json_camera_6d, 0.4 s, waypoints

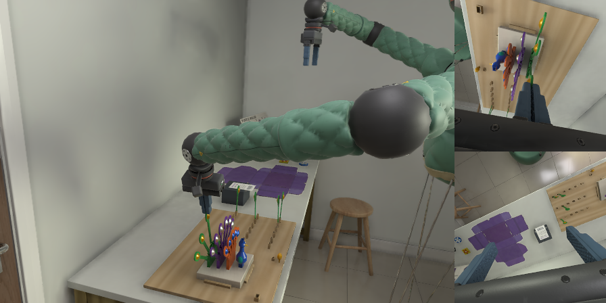R 341 -364 1454, -3 96 27, -49 22 -84, 110. L -60 169 1045, 7 84 53, -95 -11 29, 2. Camera 688, 3 -96 -26
{"right": {"position": [0.341, -0.364, 1.454], "rotation": [0.871, 0.153, -0.466, -0.490, 0.219, -0.844], "gripper": 0.110}, "left": {"position": [-0.060, 0.169, 1.045], "rotation": [-0.305, 0.527, -0.793, -0.950, -0.106, 0.295], "gripper": 0.002}}

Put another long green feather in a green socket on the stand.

{"right": {"position": [0.341, -0.364, 1.453], "rotation": [0.871, 0.154, -0.466, -0.490, 0.218, -0.844], "gripper": 0.110}, "left": {"position": [-0.059, 0.183, 1.053], "rotation": [-0.307, 0.522, -0.796, -0.949, -0.103, 0.298], "gripper": 0.000}}
